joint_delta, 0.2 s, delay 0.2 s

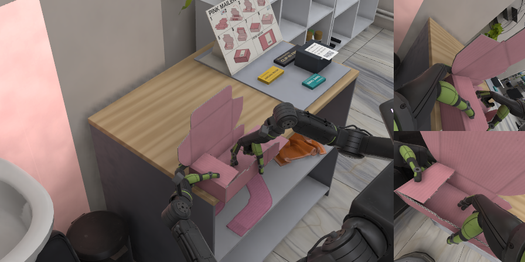R joints 55 15 -44 99 45 -92 51, 508 6 29, -20 29 -94, 97 20 -14, 83, tips 14 -5 125, 24 95 127, 7 91 126, -10 41 65, -21 40 58. L joints 36 37 -25 84 105 -49 34, 576 140 67, -8 -99 -14, -99 6 15, 96, tips 19 15 121, 23 -105 125, 6 -107 126, -10 -40 66, -21 -39 60. Torso joints 251. Base. Camera -188 911 1175, 54 -53 -66, -71 -71 -1

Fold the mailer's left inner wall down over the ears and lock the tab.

R460506495609362569590513t501492499i500511498m499515500r500500501l500499501 L493493504494505499476500t483499499i500495498m500500500r501499501l501500500 B500500500
